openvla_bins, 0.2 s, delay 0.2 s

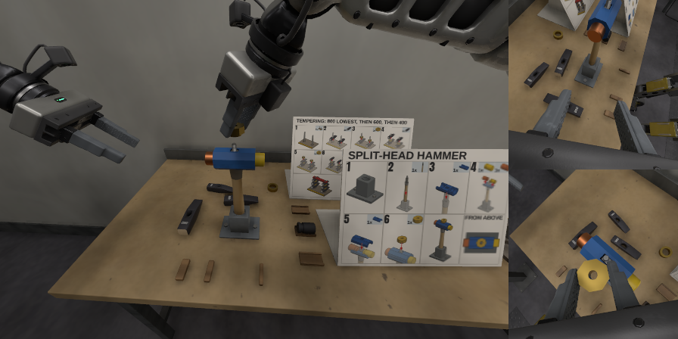R -34 -81 313, -43 51 75, 61 -45 65, 35. L -258 -43 336, 70 52 49, 15 57 -81, 55. Base. Head -12 35. Camera 460, 0 -82 -58

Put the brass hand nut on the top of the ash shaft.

128 131 136 129 128 128 57 128 128 128 128 128 128 126 128 128 128 128 128
